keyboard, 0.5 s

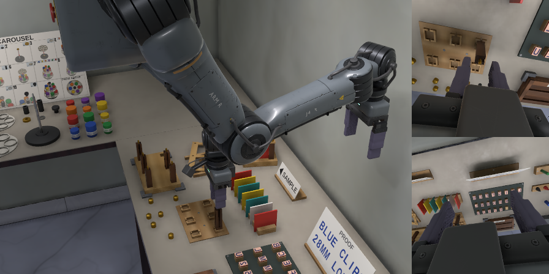R 352 667 1005, 0 100 0, 29 0 -96, 94. L 10 919 1107, 0 100 0, 29 0 -96, 32. Base. Camera 1035, -1 54 84, 100 3 0

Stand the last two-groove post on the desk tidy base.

L> f38
